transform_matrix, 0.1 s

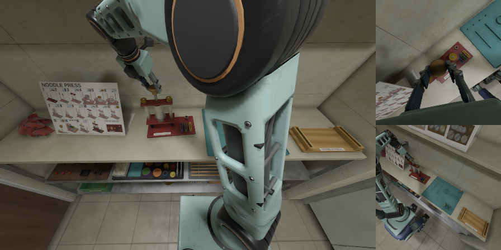R 498 305 297, 41 -11 -90, -35 -94 -4, 47. Base. Camera -2 136 616, 65 1 -76, 2 -100 0
matrix: 0.842 -0.348 0.412 0.498 -0.333 -0.936 -0.110 0.305 0.424 -0.045 -0.905 0.297; gripper: 0.047
base: 0.000 0.000 0.000

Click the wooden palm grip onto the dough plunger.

matrix: 0.842 -0.348 0.412 0.498 -0.333 -0.936 -0.110 0.305 0.424 -0.045 -0.904 0.291; gripper: 0.035
